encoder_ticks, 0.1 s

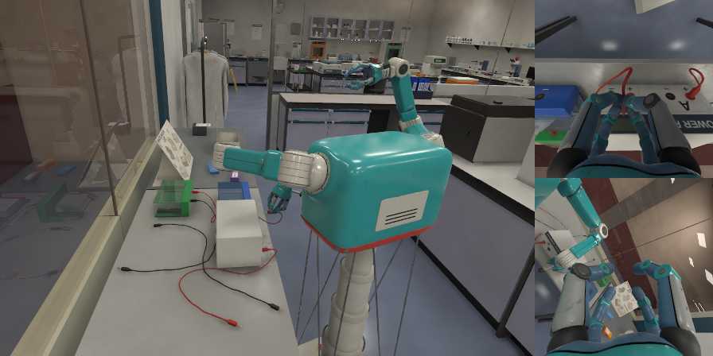R joints 71 52 0 115 114 -71 77, 338 -122 651, 13 97 -21, 95 -6 32, 39, tips 0 -27 123, 26 0 123, 0 26 123, -26 0 123. L joints 74 38 -86 118 70 -97 124, 349 170 122, 9 31 -95, -88 -43 -23, 7, tips 0 7 121, 9 0 121, 0 -14 123, -13 0 123. Torso joints 565. Base. Camera -712 751 813, 81 -42 -41, -44 -90 5
2851,2638,2047,3358,3344,1237,2921,39,0,-27,123,26,0,123,0,26,123,-26,0,123,2888,2486,1067,3393,2848,948,3455,7,0,7,121,9,0,121,0,-14,123,-13,0,123,565,0,0,2048

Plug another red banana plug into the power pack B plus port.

2851,2639,2047,3358,3344,1237,2921,40,0,-27,123,27,0,123,0,27,123,-27,0,123,2844,2478,1029,3385,2786,969,3470,0,0,-5,113,-11,0,107,0,12,106,12,0,106,564,0,0,2048
